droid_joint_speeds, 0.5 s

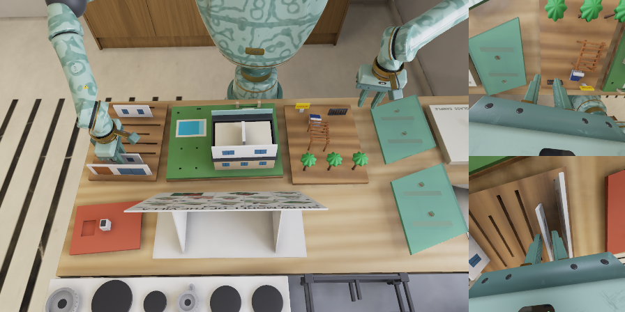R joints 83 49 -111 76 -110 70 -87, 498 -369 59, 0 -1 -100, 99 11 0, 20. L joints 108 82 -125 135 -130 88 25, 299 338 172, 0 0 -100, -8 -100 0, 26. Torso joints 407. Base. Camera 915 48 878, -49 -8 -87, -13 99 -2

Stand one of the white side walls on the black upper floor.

[-0.01, 0.01, 0.01, 0.00, 0.01, -0.02, -0.01, 1.00, 0.00, 0.00, 0.00, 0.00, 0.00, 0.00, 0.00, 0.76, 0.000, 0.000, 0.000, 0.000]
